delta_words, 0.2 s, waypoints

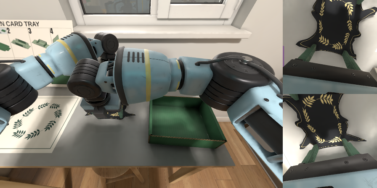R -125 360 237, 0 98 17, 100 0 1, 78. L -132 360 386, 0 99 -17, -100 0 -3, 87. Base. Head 0 46. Camera 1154, 0 71 70, 100 0 0

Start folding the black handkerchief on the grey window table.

R down 12 near 2 tipnear 1 open 1 L left 2 down 12 away 6 tipaway 1 open 1 B500500500
